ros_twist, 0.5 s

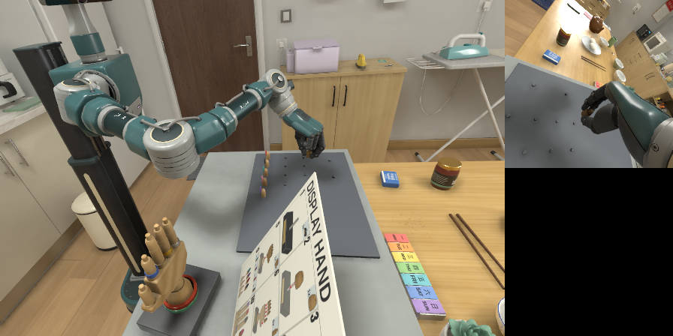R 663 -186 116, 1 -1 -100, 87 -48 2, 8, tips 15 35 124, 24 57 126, 6 59 125, -10 41 57, -22 41 52. Base. Camera 498 -838 513, -1 83 -55, 100 -5 -9

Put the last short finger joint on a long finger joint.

twist: {linear: {x: -0.148, y: -0.163, z: 0.070}, angular: {x: -0.02, y: -0.01, z: 0.00}}
gripper: {position: 0.000}
thumb: {thumb_x: 0.000, thumb_y: 0.005, thumb_z: -0.003}
index: {index_x: 0.000, index_y: -0.003, index_z: -0.001}
middle: {middle_x: -0.002, middle_y: -0.007, middle_z: -0.003}
ring: {ring_x: 0.001, ring_y: 0.002, ring_z: -0.002}
little: {little_x: 0.000, little_y: 0.000, little_z: 0.000}
cmd_vel: {linear: {x: 0.000, y: 0.000}, angular: {z: 0.000}}
